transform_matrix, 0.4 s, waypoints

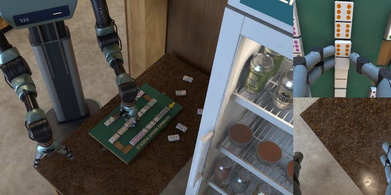R 580 -108 110, 0 0 -100, 0 100 0, 126, tips 0 -75 146, 12 74 147, -12 74 147. L 448 267 40, -1 0 -100, -87 -50 1, 21, tips 0 20 145, 12 -19 146, -12 -19 146. Base. Camera 1368 40 1398, -59 20 -78, 32 95 0
right matrix: -1.000 0.000 -0.002 0.580 0.000 1.000 0.000 -0.108 0.002 0.000 -1.000 0.110; gripper: 0.126; thumb: 0.000 -0.075 0.146; index: 0.012 0.074 0.147; middle: -0.012 0.074 0.147
left matrix: 0.501 -0.865 -0.006 0.448 -0.865 -0.501 -0.002 0.267 -0.001 0.006 -1.000 0.040; gripper: 0.021; thumb: 0.000 0.020 0.145; index: 0.012 -0.019 0.146; middle: -0.012 -0.019 0.146
base: 0.000 0.000 0.000

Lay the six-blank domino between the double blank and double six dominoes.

left matrix: 0.501 -0.865 -0.004 0.448 -0.865 -0.501 0.005 0.268 -0.007 0.001 -1.000 0.033; gripper: 0.028; thumb: 0.000 0.024 0.145; index: 0.012 -0.023 0.147; middle: -0.012 -0.022 0.147
